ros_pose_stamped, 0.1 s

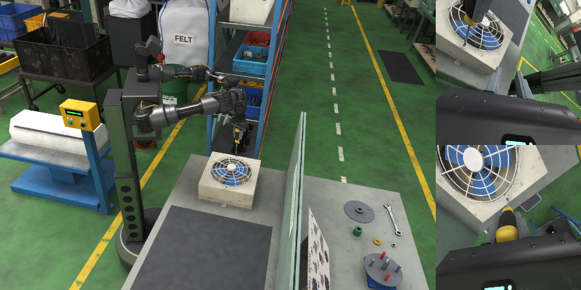R 576 -42 264, 0 0 -100, -69 72 0, 29. L 493 101 280, -39 -75 -54, -89 15 43, 30. Base. Camera 227 -1582 1363, 12 79 -60, 99 -12 4
right_pose: {position: {x: 0.5759, y: -0.0415, z: 0.2636}, orientation: {x: -0.374, y: 0.927, z: 0.000, w: 0.001}}
right_gripper: {position: 0.0289}
left_pose: {position: {x: 0.4931, y: 0.1007, z: 0.2802}, orientation: {x: 0.639, y: -0.602, z: 0.131, w: 0.462}}
left_gripper: {position: 0.0300}
base: {forward: 0.0000, left: 0.0000, turn_left: 0.000}

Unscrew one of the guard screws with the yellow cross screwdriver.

right_pose: {position: {x: 0.5760, y: -0.0434, z: 0.2624}, orientation: {x: -0.374, y: 0.927, z: 0.000, w: 0.001}}
right_gripper: {position: 0.0000}
left_pose: {position: {x: 0.4929, y: 0.1007, z: 0.2803}, orientation: {x: 0.639, y: -0.602, z: 0.131, w: 0.461}}
